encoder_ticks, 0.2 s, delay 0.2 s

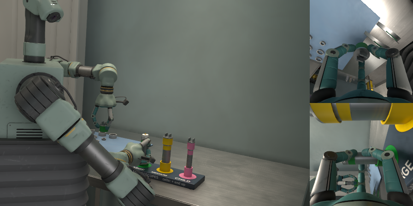R joints 46 9 -91 105 -26 -58 -48, 468 207 100, 70 71 0, -36 36 -86, 27, tips 0 -20 142, 14 1 140, -26 16 147. L joints 127 85 -125 125 -122 110 -68, 332 428 143, -1 1 -100, 31 -95 -1, 35, tips 0 26 146, 21 -12 146, -23 -13 146. Torso joints 435. Base. Camera 33 -1167 520, 31 94 -16, 95 -30 8
2570,2148,1013,3240,1750,1387,1497,27,0,-20,142,14,1,140,-26,16,147,3490,3013,629,3475,659,3298,1279,35,0,26,146,21,-12,146,-23,-13,146,435,0,0,2048

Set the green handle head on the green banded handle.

2570,2147,1012,3238,1750,1387,1496,7,0,-1,133,-6,1,131,12,-7,121,3414,2770,720,3431,798,3198,1484,20,0,16,143,9,-5,141,-11,-6,141,435,0,0,2048
